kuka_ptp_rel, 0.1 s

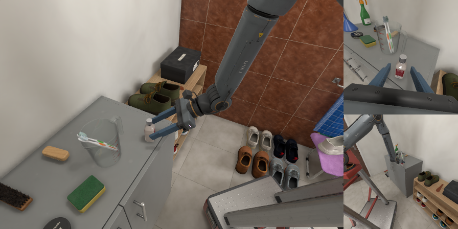R joints -48 52 119 150 48 6, 392 564 864, 23 80 -56, 96 -27 0, 70. Torso joints 718. Camera -87 681 1427, 66 -26 -70, -33 -94 4

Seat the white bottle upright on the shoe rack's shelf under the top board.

PTP_REL {A1 -0.38, A2 0.94, A3 -1.38, A4 0.23, A5 -0.42, A6 0.22}
